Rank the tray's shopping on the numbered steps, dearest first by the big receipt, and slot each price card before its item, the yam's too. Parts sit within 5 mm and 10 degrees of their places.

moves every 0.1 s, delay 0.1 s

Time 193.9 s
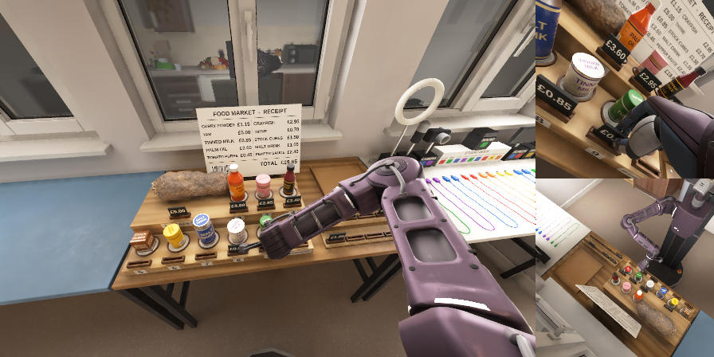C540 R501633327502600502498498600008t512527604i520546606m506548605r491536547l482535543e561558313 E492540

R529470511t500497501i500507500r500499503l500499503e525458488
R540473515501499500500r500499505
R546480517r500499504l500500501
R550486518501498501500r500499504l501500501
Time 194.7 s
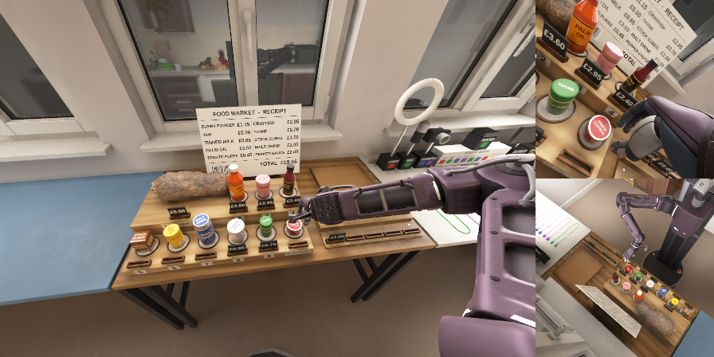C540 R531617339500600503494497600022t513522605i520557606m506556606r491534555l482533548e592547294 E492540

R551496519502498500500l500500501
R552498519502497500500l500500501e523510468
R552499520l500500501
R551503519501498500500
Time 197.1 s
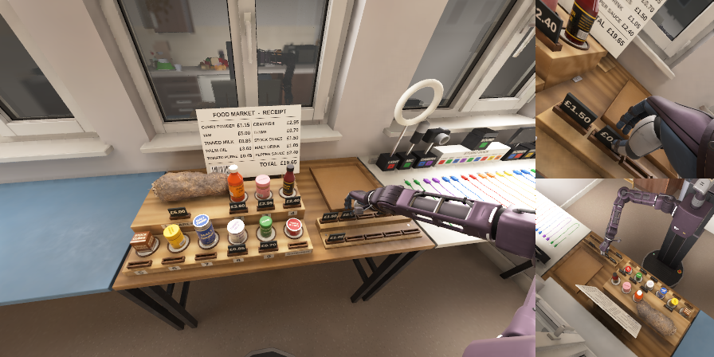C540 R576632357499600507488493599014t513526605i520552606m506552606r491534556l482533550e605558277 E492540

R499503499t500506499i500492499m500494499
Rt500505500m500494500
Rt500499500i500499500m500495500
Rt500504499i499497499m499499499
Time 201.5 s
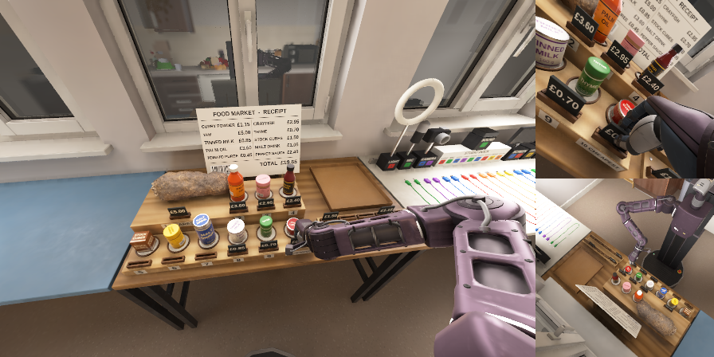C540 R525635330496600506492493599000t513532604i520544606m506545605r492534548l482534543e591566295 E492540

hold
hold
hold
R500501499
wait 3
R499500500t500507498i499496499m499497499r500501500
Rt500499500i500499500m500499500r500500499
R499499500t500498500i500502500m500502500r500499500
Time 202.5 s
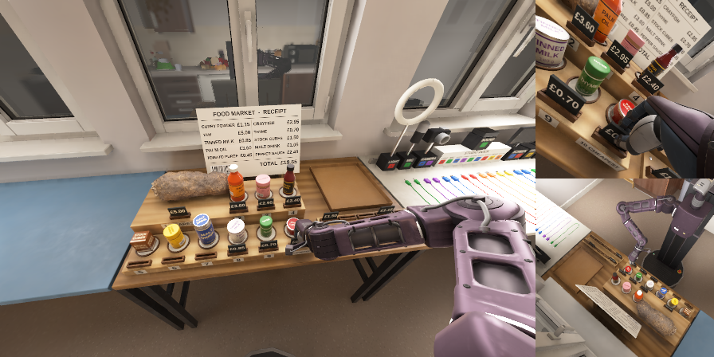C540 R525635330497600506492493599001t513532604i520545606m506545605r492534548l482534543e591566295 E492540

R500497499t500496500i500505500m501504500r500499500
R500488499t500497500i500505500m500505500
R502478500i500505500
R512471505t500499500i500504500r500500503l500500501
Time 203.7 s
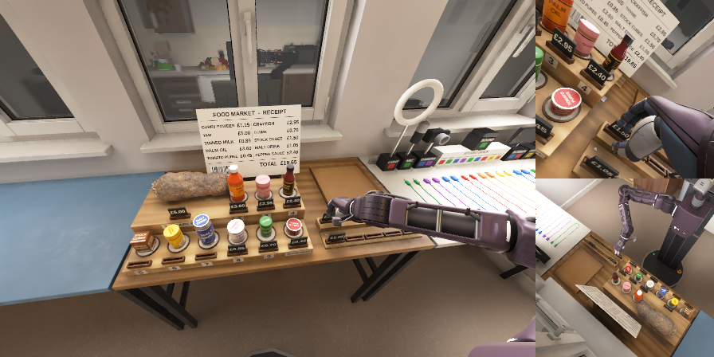C540 R556620341497600507491493599021t512522604i520556606m505556605r492533554l482533548e608557272 E492540

R554499519e507501484
R554500519e505500490
R554501519500499499500e503500496
R554501519e501500501
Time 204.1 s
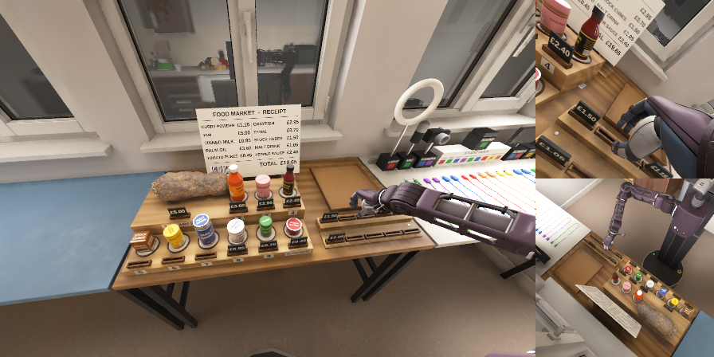C540 R577619348497600507490493599021t512522604i520556606m505556605r492534556l482533550e611557265 E492540

R554502519501499498500e499500506
R553502519e496500512
R552504518e493501517
R546505517500499499500
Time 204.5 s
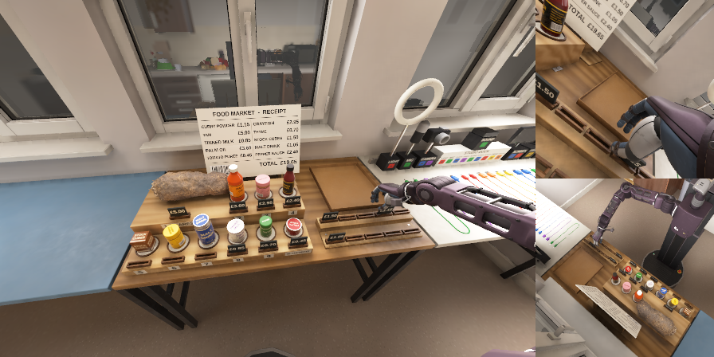C540 R599620356498600507489493599021t512522604i520556606m505556605r492534556l482533550e610556267 E492540

R538507514
R525510508
R513511504
R504508501
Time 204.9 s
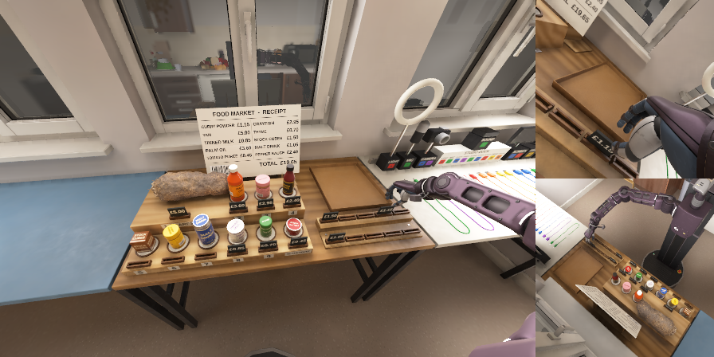C540 R615623361499600506488493599021t512522604i520556606m505556605r492534556l482533550e606559274 E492540

hold
hold
hold
hold
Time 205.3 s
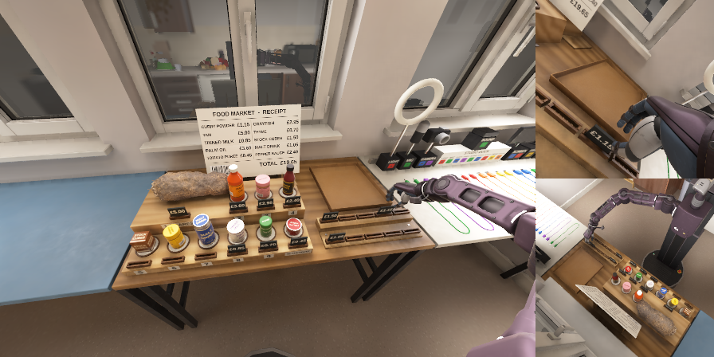C540 R616626362499600507488493599021t512522604i520556606m505556605r492534556l482533550e606560276 E492540

hold
R499498499
hold
R498498499
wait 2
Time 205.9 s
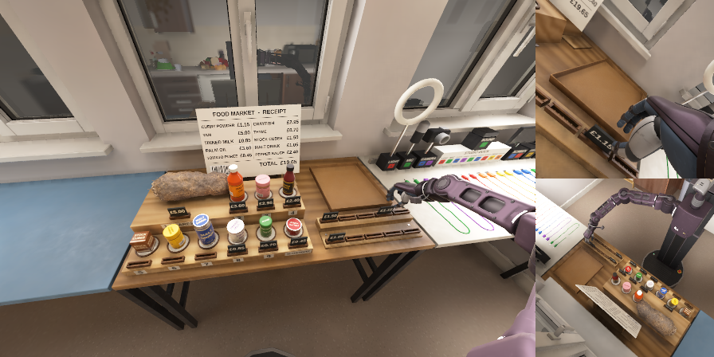C540 R616625362499600507488493599021t512522604i520556606m505556605r492534556l482533550e606560276 E492540

hold
R499509499
R498518498t500505500i500494500m500496500
R498522498
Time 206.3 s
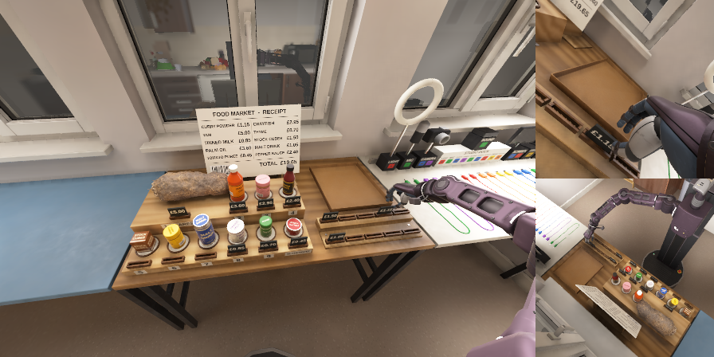C540 R616628362499600507488493599021t512522604i520556606m505556605r492534556l482533550e606561276 E492540

R499517499t500505500i500493499m500496500
R499509500t500505500i500493499m500495500
Rt500504500i500494500
Rt500504500m500495500
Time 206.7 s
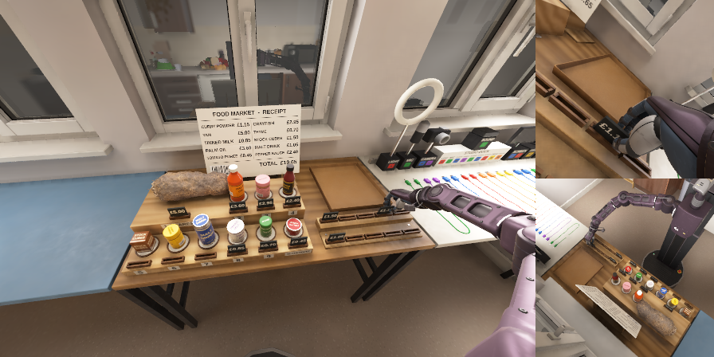C540 R616634362499600507488493599008t512529605i520547605m505550605r492534556l482533550e604564278 E492540

R499499498t500505500i499495500m500495500
Rt500501500i499499500m500495500
Rm500495500
Rt501506498i499496498m500499499
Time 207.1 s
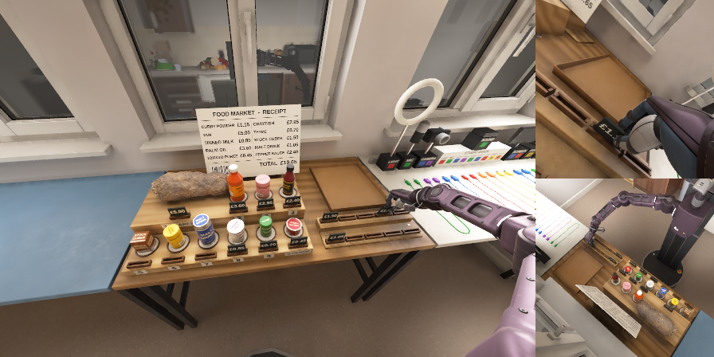C540 R616634362499600507488493599003t512530605i520545606m505545606r492534556l482533550e604564278 E492540

R499496500t501513496i499493498m500498498r500500498l501500498
R499488500t502518493i498491497m500496496
R498480499m500494497r500500497
R498474498t501516494i498490496m499493496l500500498
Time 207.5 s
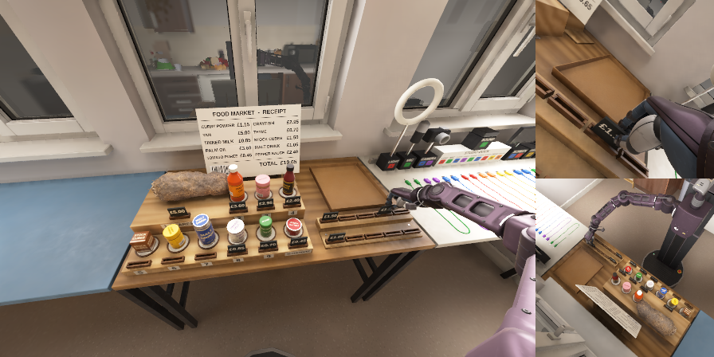C540 R616631362499600507488493599000t513532604i520545606m505546605r492534554l482533549e604564277 E492540

R498474498t501515495i498490496r500500498
R499478499r500500498l500500498
R498485500
R499492500t503516494i497492497r500500498l500500498
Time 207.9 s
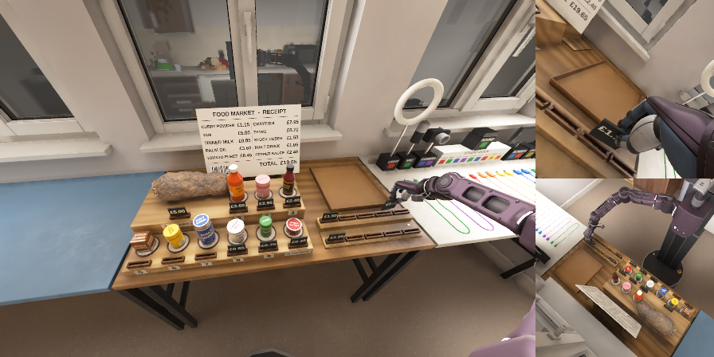C540 R616622362499600507488493599000t512532605i520544606m504546605r492534552l482533547e606560275 E492540

hold
Rr499500498l500501498
hold
Ri498491496r500501498l500501498 B500501500
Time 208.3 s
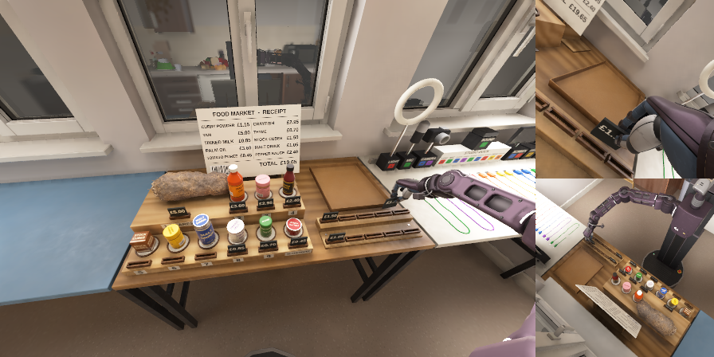C540 R616621362499600507488493599000t512532605i519544606m504546605r492534550l482534545e607559274 E492540

B498508500
B495522499
B491537499
Rr499501499l500501500 B488549498
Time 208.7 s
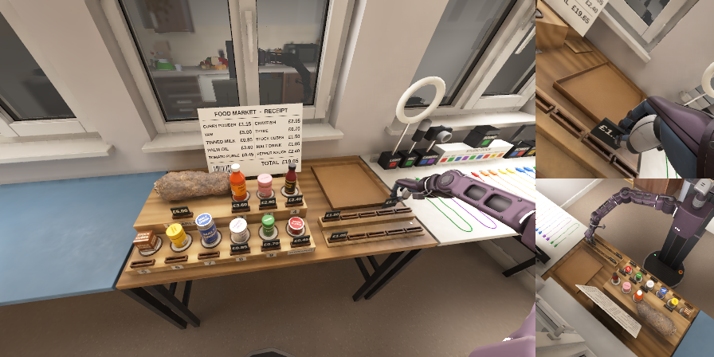C541 R615622362498600506488493599000t512532605i519544606m504546605r492535548l482535543e606559274 E492540

B487556498
B487557498
B488552499
B489543499
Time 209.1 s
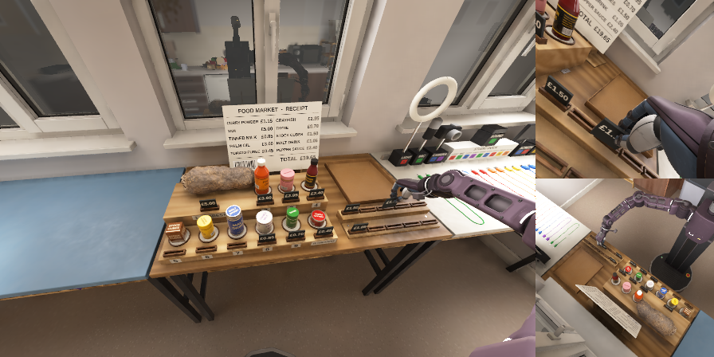C540 R616621362499600507488493599000t512532605i519544606m504546605r491536547l482535543e610559276 E492540

B493531499
B497515499
hold
hold
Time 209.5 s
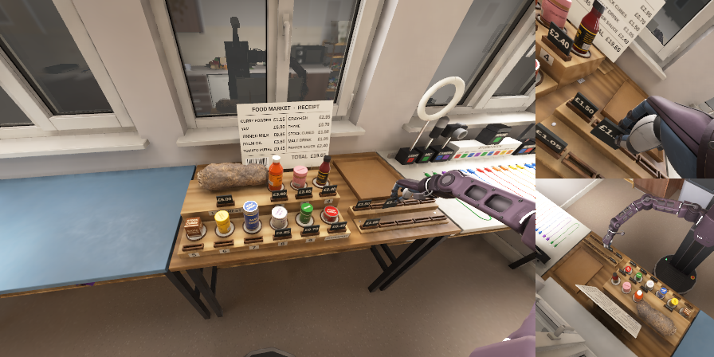C540 R617621362499600507488493599000t512532605i519544606m504546605r491536547l482535543e608559275 E493540

hold
hold
hold
hold
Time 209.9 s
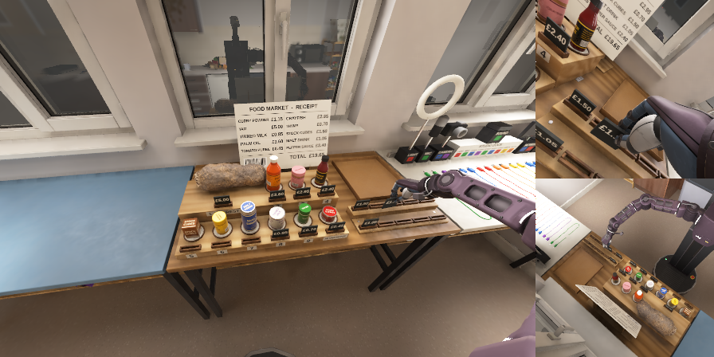C540 R616621362499600507488493599000t512532605i519544606m504546605r491536547l482535543e606559274 E492540

hold
hold
hold
hold
R491490498
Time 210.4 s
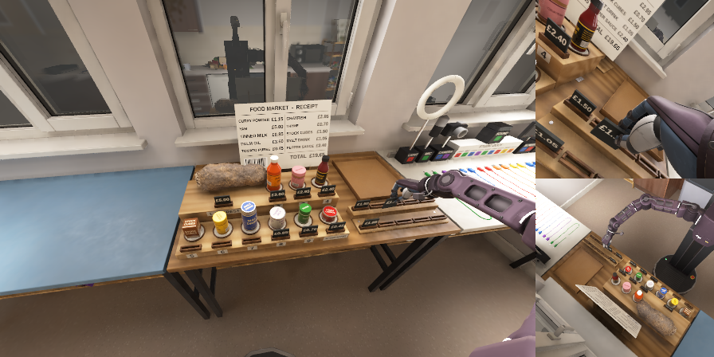C540 R616621362499600507488493599000t512532605i519544606m504546605r491536547l482535543e607559274 E492540

R482482496
R467478492
R452481488t502515494i499491497
R442486487500500501500
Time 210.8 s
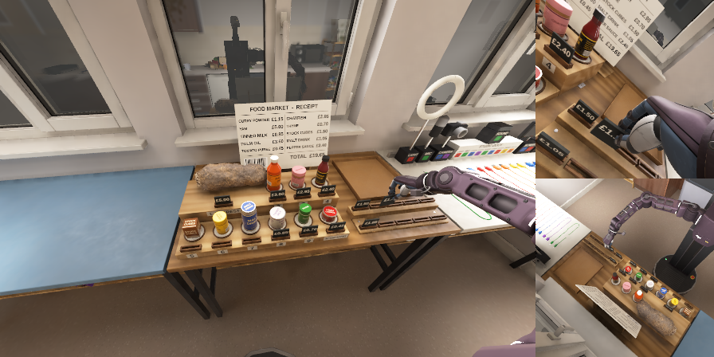C540 R610616361499600507488493599000t512532605i519544606m504546605r491536547l482535543e608557271 E492540

R440491487500500502500
R439495488499500502500
R439496488499500503500
R438498487
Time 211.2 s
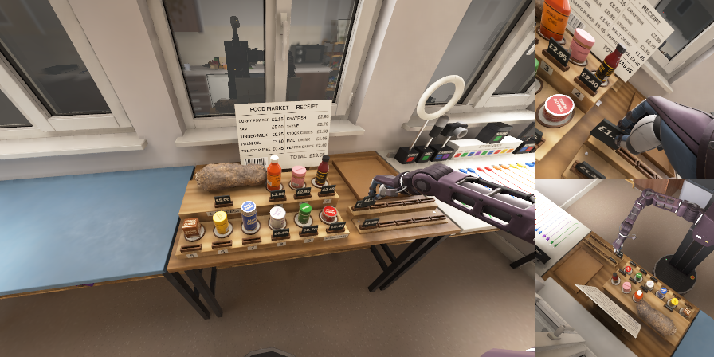C540 R587612356498600507488493599000t512532605i521544606m504546605r491536547l482535543e610555267 E492540

R438499487500500503500e494496513
R439500487e491495518
R439500487499500503500e489494522
R439500487499500503500
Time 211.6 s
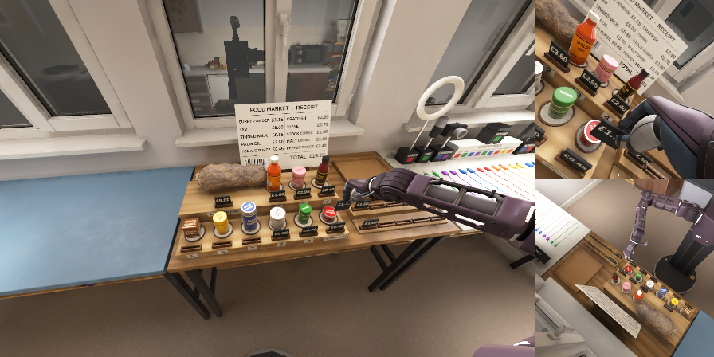C540 R564612351495600507488493599000t512532605i521544606m504546605r491536547l482535543e608555272 E492540

R439500487
R439501487500500502500
R438501487500499503500
R439500487499499503500e469499536
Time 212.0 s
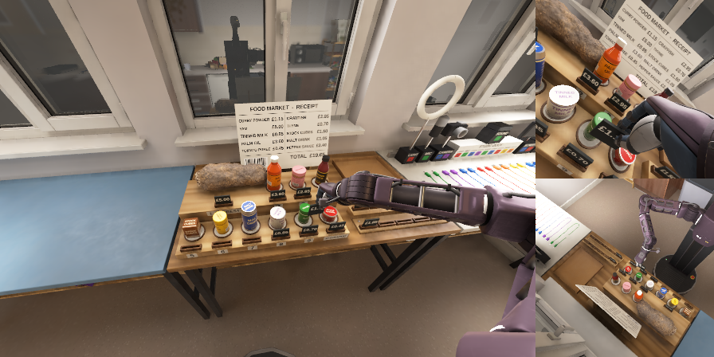C540 R540612346492600506488493599000t512532605i521544606m504546605r491536547l482535543e601553284 E492540

R439500487499500503500e464500537
R439500487500500503500e460502536
R439501487e455503535
R440501487500500502500e452505533
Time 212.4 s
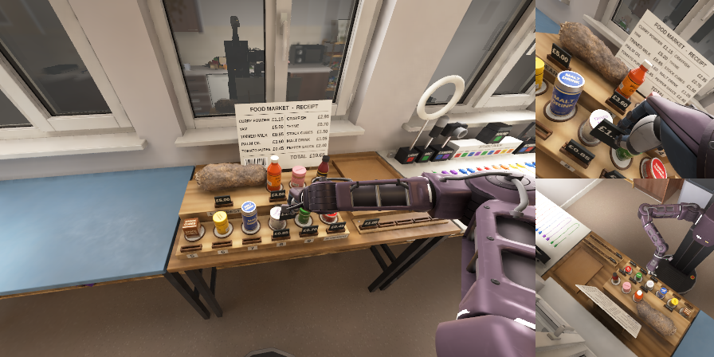C540 R516612341488599505488493599000t512532605i521544606m504546605r491536547l482535543e588554298 E492540

R439502487500500502500e447499530
R439504486499500503500e442490526
R440506486e434480522
R440507487500500502500e433482517
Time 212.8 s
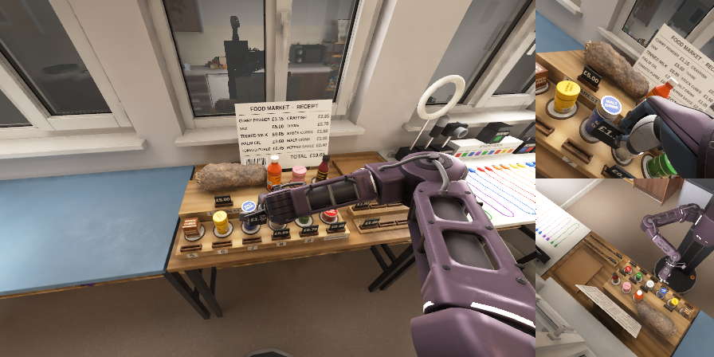C540 R492612336485599505488493599000t512532605i521544606m504546605r491536547l482535543e567552311 E492540

R443512488e433489511
R450519489e443503506
R460523491e454513502
R476523494
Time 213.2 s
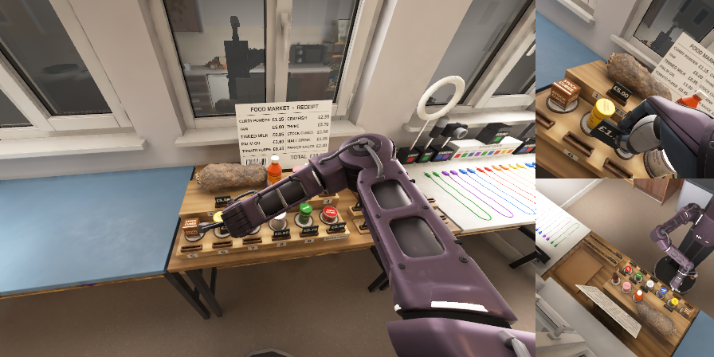C540 R470618332484599505488493599000t512532605i521544606m504546605r491536547l482535543e541549316 E492540

R489520497
R497512498
hold
R500500499
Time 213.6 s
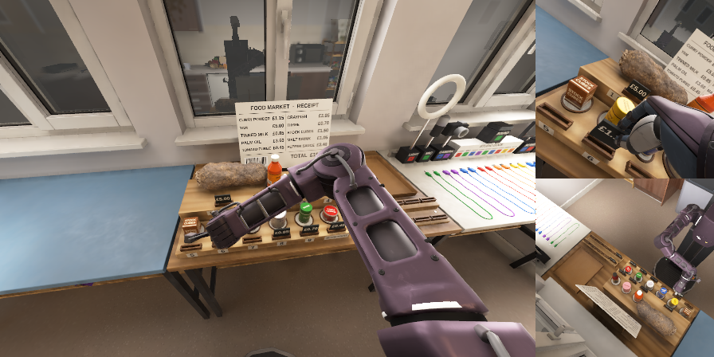C540 R463625330484599505488493599000t512532605i521544606m504546605r491536547l482535543e533554316 E492540

hold
hold
Rt503516494i497491496m501494497
hold
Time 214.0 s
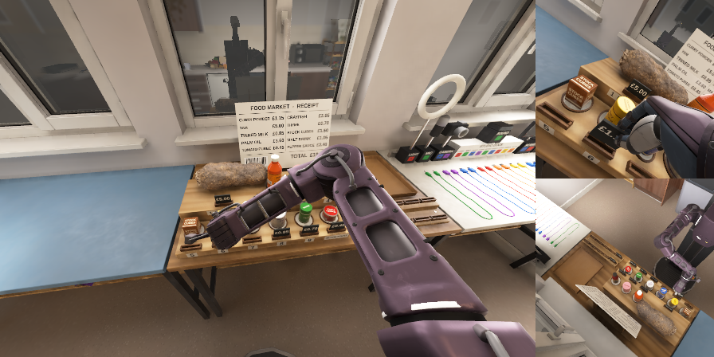C540 R463625330484599505488493599000t512532605i521544606m504546605r491536547l482535543e534554316 E492540

R500500499
hold
hold
hold
R500502501499502500500
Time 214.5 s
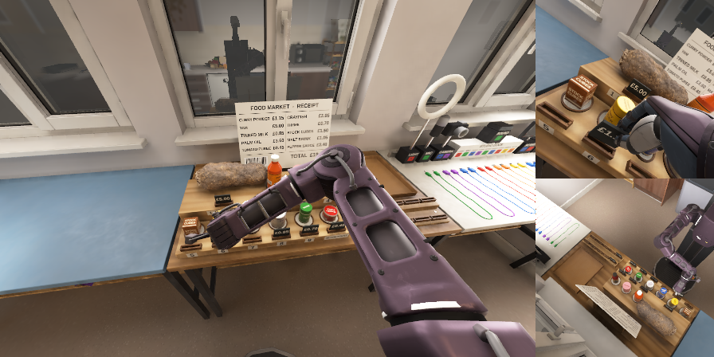C540 R464625331484599505488493599000t512532605i521543606m506546605r491536547l482535543e534554316 E492540

R501504502498505501500
R501505502497507502500
R500505501497507502500
R500506501497506501500
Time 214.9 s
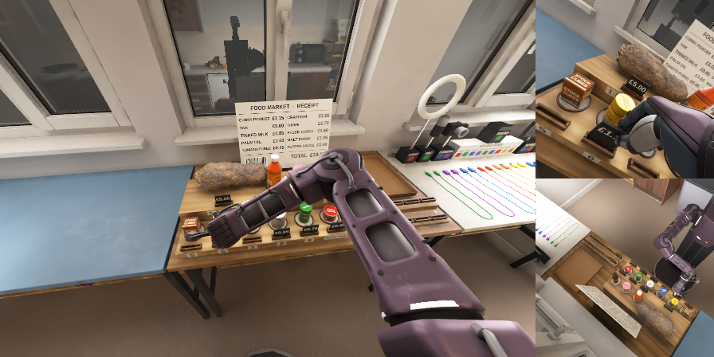C540 R464627331482598503495496600000t512532605i521543606m506546605r491536547l482535543e534555316 E492540

R500509500498504501500t504516494m498493497
R500510499
R500509499
R502506500
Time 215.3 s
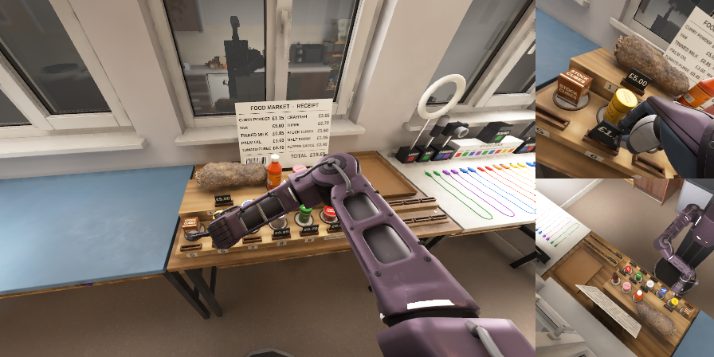C540 R464630332481598501499499600000t512532605i521543606m505546605r491536547l482535543e534559316 E492540

R502503500500500499500
R500503499501500495500
R495504498502500490500
R493506498502500488500e473495497
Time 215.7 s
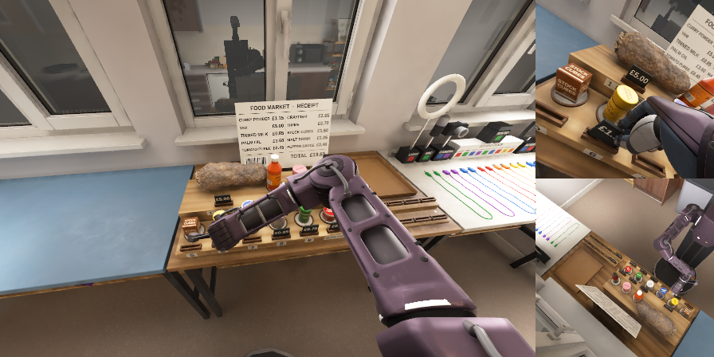C540 R464632332485599502499498600000t512532605i521543606m504546605r491536547l482535543e533560316 E492540

R493505499501500490500e478496497
R496503499501500494500
hold
hold
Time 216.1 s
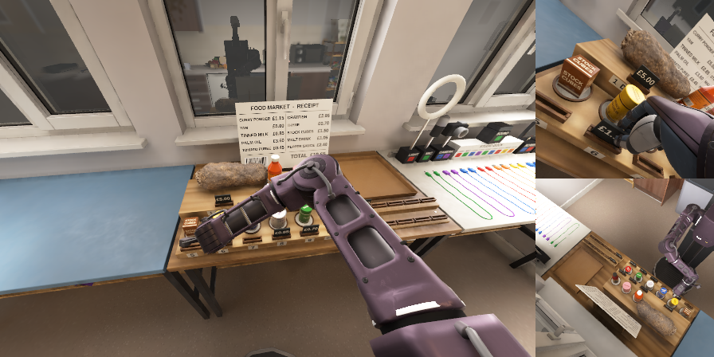C540 R463634332497600503499496600000t512532605i521543606m504546605r491536547l482535543e525559315 E492540

R500500499
hold
Rt502508497i498496498m500496498
R500499499t500501500i500499500m500499500
